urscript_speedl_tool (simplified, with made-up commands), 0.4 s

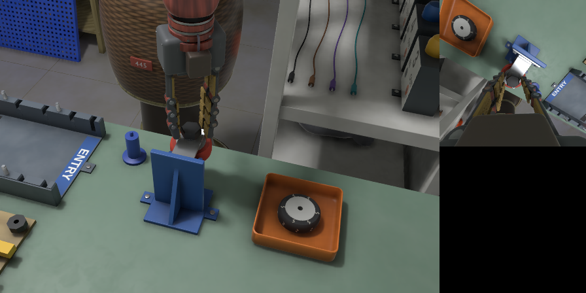R -29 504 555, -1 100 -1, -94 -1 -33, 41. Camera 646, 3 71 71, 100 -4 0

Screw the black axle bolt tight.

speedl(in_tool([0.000, 0.000, -0.008, 0.00, 0.00, 0.00]), a=5)
rq_move(171)
